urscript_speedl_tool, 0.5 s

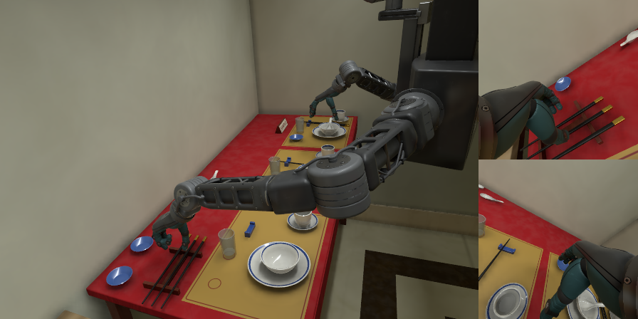R 326 497 1379, 0 100 0, -79 0 61, 96, tips 15 -12 123, 21 106 124, 4 106 125, -13 107 122. L -248 599 719, 0 100 1, 94 0 -33, 43, tips 15 -18 124, 24 -75 125, 6 -76 125, -10 -40 66. Base. Camera 1435, -5 44 90, 99 11 0

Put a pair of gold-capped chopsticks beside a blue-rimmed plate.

speedl(in_tool([0.000, 0.000, 0.000, 0.00, 0.00, 0.00]), a=5) # right
rq_move(0) # right
set_thumb([0.000, 0.000, 0.000]) # right
set_index([0.000, 0.000, 0.000]) # right
set_middle([0.000, 0.000, 0.000]) # right
set_ring([0.000, 0.000, 0.000]) # right
speedl(in_tool([-0.014, -0.010, 0.084, 0.00, 0.00, 0.00]), a=5) # left
rq_move(142) # left
set_thumb([0.000, 0.000, 0.000]) # left
set_index([0.000, 0.000, 0.000]) # left
set_middle([0.000, 0.000, 0.000]) # left
set_ring([0.000, 0.000, 0.000]) # left
set_base([0.000, 0.000, 0.000])
